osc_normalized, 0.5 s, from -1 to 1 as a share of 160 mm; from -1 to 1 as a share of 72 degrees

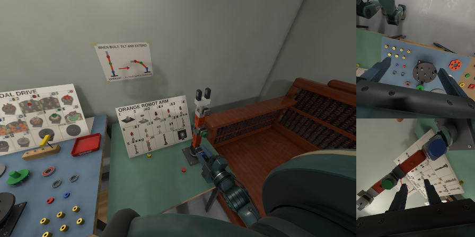R 379 -253 169, 100 3 -7, -8 39 -92, 39. L 274 393 379, 0 0 -100, 0 100 0, 110. Base. Head -22 38. Camera 109 -32 622, 73 -29 -62, -37 -93 0

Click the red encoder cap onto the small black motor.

[0.073, 0.169, -0.279, -0.481, 0.242, 0.036, 0.29, 0.000, 0.000, 0.000, 0.000, 0.000, 0.000, -1.00, 0.000, 0.000, 0.000, 0.000, 0.000]
